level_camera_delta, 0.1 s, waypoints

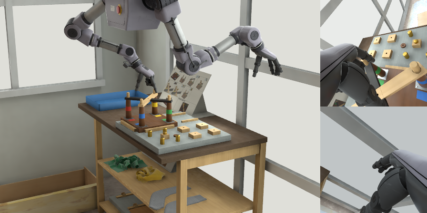R 500 481 2328, 0 100 0, 90 0 43, 96, tips 15 -12 123, 26 105 124, 5 106 125, -16 106 122, -40 102 103. L -75 633 2637, 1 100 4, -96 0 29, 72, tips 15 12 123, 26 -105 125, 5 -44 74, -11 -40 66, -27 -38 59. Base. Camera 1716, 0 27 96, 100 0 0

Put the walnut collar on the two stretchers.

R500500500 L499501500500500500499t500499500i500500500m500501501r500500500l500500500 B487494491
